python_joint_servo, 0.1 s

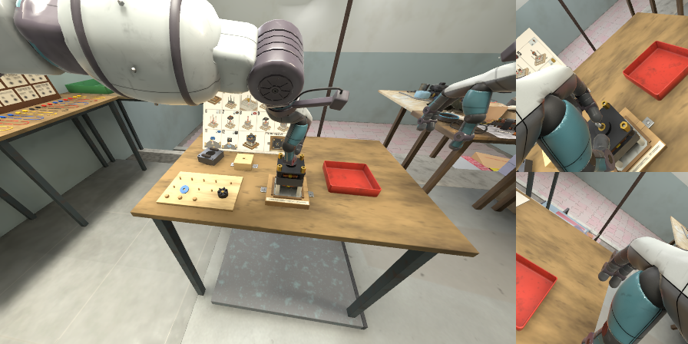R joints -12 105 64 108 83 -70 37, 727 -449 219, -1 0 -100, 100 -5 -1, 90, tips 22 3 153, 34 113 155, 9 113 154. L joints 150 32 -100 120 74 -69 74, 663 -59 164, -1 -1 -100, -94 34 1, 10, tips 24 -37 133, 26 -80 135, 9 -54 93. Torso joints 277. Base. Head 4 38. Camera 265 7 419, 79 6 -61, 7 -100 0
right.servo_j([-0.215, 1.834, 1.116, 1.889, 1.444, -1.230, 0.645])
right.gripper.move(0.090)
right.move_thumb(0.022, 0.003, 0.153)
right.move_index(0.034, 0.113, 0.155)
right.move_middle(0.009, 0.113, 0.154)
left.servo_j([2.623, 0.561, -1.748, 2.093, 1.289, -1.201, 1.290])
left.gripper.move(0.010)
left.move_thumb(0.024, -0.037, 0.133)
left.move_index(0.026, -0.080, 0.135)
left.move_middle(0.009, -0.054, 0.093)
torso.move(0.277)
base.move(0.000, 0.000, 0.000)
head.move(0.075, 0.661)

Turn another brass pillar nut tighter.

right.move_index(0.034, 0.114, 0.155)
left.servo_j([2.657, 0.497, -1.770, 2.096, 1.282, -1.392, 1.618])
left.move_thumb(0.024, -0.036, 0.133)
left.move_index(0.026, -0.079, 0.136)
left.move_middle(0.009, -0.055, 0.093)
